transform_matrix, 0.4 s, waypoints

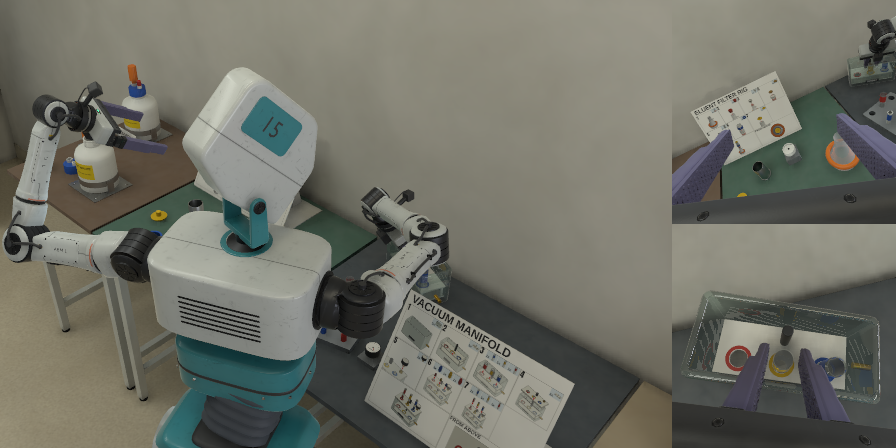R 663 -223 99, 35 -38 -86, -74 -67 0, 37. L 410 414 506, 74 -43 -51, -59 -78 -20, 128. Base. Camera -985 -523 1416, 77 25 -59, 32 -95 2
right matrix: 0.577 -0.740 0.345 0.663 -0.637 -0.673 -0.377 -0.223 0.511 -0.002 -0.859 0.099; gripper: 0.037
left matrix: 0.315 -0.589 0.744 0.410 -0.447 -0.784 -0.431 0.414 0.837 -0.197 -0.510 0.506; gripper: 0.128
base: 0.000 0.000 0.000

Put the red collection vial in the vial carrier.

right matrix: 0.593 -0.721 0.358 0.650 -0.621 -0.692 -0.367 -0.210 0.513 -0.005 -0.859 0.149; gripper: 0.030
